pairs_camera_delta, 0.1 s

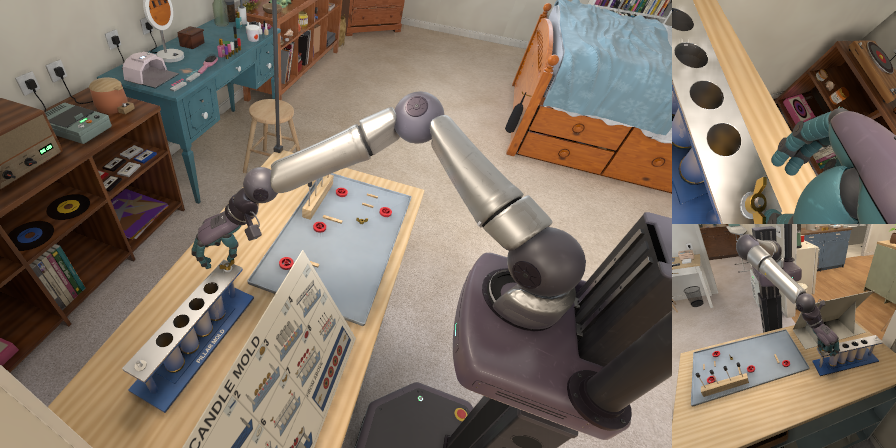R -281 87 947, -8 71 70, -97 10 -21, 36, tips 11 22 124, 24 73 125, 6 73 126, -10 40 66, -22 39 60. Base. Camera 891, 8 -71 -70

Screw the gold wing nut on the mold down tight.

position x=+5 y=+9 z=-8 rotation rx=-0.1 ry=+0.7 rz=+0.7 grip=+6 thumb thumb_x=+2 thumb_y=-6 thumb_z=+1 index index_x=+0 index_y=+0 index_z=+0 middle middle_x=+0 middle_y=+0 middle_z=+0 ring ring_x=+0 ring_y=+0 ring_z=+0 little little_x=+0 little_y=+0 little_z=+0 | base forward=+0 left=+0 turn_left=+0.0
